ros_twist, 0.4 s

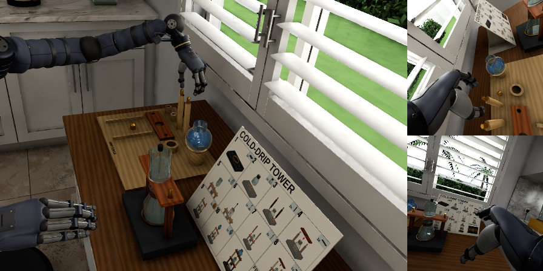R 578 -166 1041, 30 61 -73, 76 30 57, 96, tips 15 -12 123, 21 106 124, 4 106 125, -13 107 122, -28 104 102. L 549 586 980, 0 0 -100, -94 34 0, 53, tips 15 -13 125, 24 -81 125, 7 -82 125, -10 -40 66, -21 -39 59. Base. Camera 916 -548 1562, -21 81 -55, 94 31 10

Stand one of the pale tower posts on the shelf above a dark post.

right_twist: {linear: {x: 0.000, y: 0.000, z: 0.000}, angular: {x: 0.00, y: 0.00, z: 0.00}}
right_gripper: {position: 0.096}
right_thumb: {thumb_x: 0.000, thumb_y: 0.000, thumb_z: 0.000}
right_index: {index_x: 0.000, index_y: 0.000, index_z: 0.000}
right_middle: {middle_x: 0.000, middle_y: 0.000, middle_z: 0.000}
right_ring: {ring_x: 0.000, ring_y: 0.000, ring_z: 0.000}
right_little: {little_x: 0.000, little_y: 0.000, little_z: 0.000}
left_twist: {linear: {x: -0.001, y: 0.000, z: -0.016}, angular: {x: 0.00, y: 0.00, z: 0.00}}
left_gripper: {position: 0.051}
left_thumb: {thumb_x: 0.000, thumb_y: -0.009, thumb_z: 0.000}
left_index: {index_x: 0.000, index_y: 0.006, index_z: 0.000}
left_middle: {middle_x: 0.000, middle_y: 0.006, middle_z: 0.000}
left_ring: {ring_x: 0.000, ring_y: 0.000, ring_z: 0.000}
left_little: {little_x: 0.000, little_y: 0.000, little_z: 0.000}
cmd_vel: {linear: {x: 0.000, y: 0.000}, angular: {z: 0.000}}
